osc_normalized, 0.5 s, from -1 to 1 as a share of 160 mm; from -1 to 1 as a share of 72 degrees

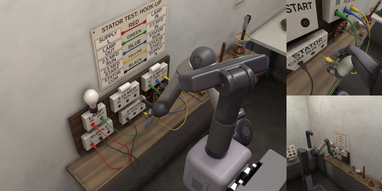R 494 -151 135, 45 34 -83, 24 -94 -25, 2, tips 15 27 91, 16 45 92, 6 38 52, -8 36 47. Base. Camera -167 515 1181, 52 -50 -70, -70 -71 -1

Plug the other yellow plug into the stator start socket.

[0.171, -0.168, -0.194, 0.000, 0.017, -0.155, 1.00, -0.002, -0.044, 0.019, -0.006, 0.032, 0.025, 0.000, 0.000, 0.000, -0.001, 0.001, -0.009, 0.000, 0.000, 0.000]
